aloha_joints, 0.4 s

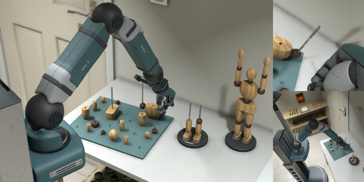R joints -8 44 105 2 5, 615 99 125, -14 3 -99, 99 7 -14, 0, tips 15 38 124, 16 54 125, 6 43 74. Torso joints 626. Camera -395 -1052 1194, 51 67 -54, 80 -60 0
[-0.144, 0.761, 1.833, 0.039, 0.089, 0.00, 0.015, 0.038, 0.124, 0.016, 0.054, 0.125, 0.006, 0.043, 0.074, 0.626]

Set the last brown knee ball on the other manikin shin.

[-0.166, 0.817, 1.860, -0.044, 0.144, 0.19, 0.015, 0.023, 0.124, 0.015, 0.070, 0.125, 0.006, 0.043, 0.074, 0.626]
